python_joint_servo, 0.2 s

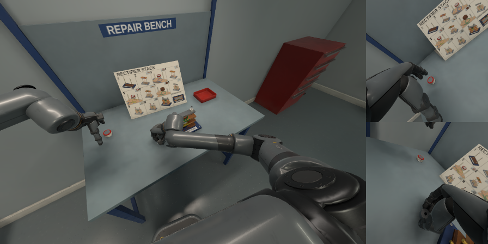R joints 33 42 -57 111 29 -59 38, 541 -32 23, 0 3 -100, 84 54 1, 26, tips 17 22 123, 25 65 125, 6 64 125, -14 43 57. L joints 74 82 -72 112 -116 61 -119, 560 206 176, 1 -1 -100, -100 -10 -1, 96, tips 17 13 122, 29 -106 123, 6 -107 125, -18 -107 121. Torso joints 690. Base. Head -19 47. Camera 126 -27 595, 64 -23 -73, -33 -94 0
right.servo_j([0.581, 0.737, -0.990, 1.945, 0.512, -1.026, 0.668])
right.gripper.move(0.026)
right.move_thumb(0.017, 0.022, 0.123)
right.move_index(0.025, 0.065, 0.125)
right.move_middle(0.006, 0.064, 0.125)
right.move_ring(-0.014, 0.043, 0.057)
left.servo_j([1.286, 1.435, -1.258, 1.954, -2.016, 1.070, -2.069])
left.gripper.move(0.096)
left.move_thumb(0.017, 0.013, 0.122)
left.move_index(0.029, -0.106, 0.123)
left.move_middle(0.006, -0.107, 0.125)
left.move_ring(-0.018, -0.107, 0.121)
torso.move(0.690)
base.move(0.000, 0.000, 0.000)
head.move(-0.339, 0.820)

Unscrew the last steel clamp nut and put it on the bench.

right.servo_j([0.614, 0.760, -0.955, 2.004, 0.563, -1.090, 0.671])
right.gripper.move(0.039)
right.move_thumb(0.017, 0.018, 0.123)
right.move_index(0.026, 0.074, 0.125)
right.move_middle(0.006, 0.073, 0.125)
right.move_ring(-0.014, 0.040, 0.063)
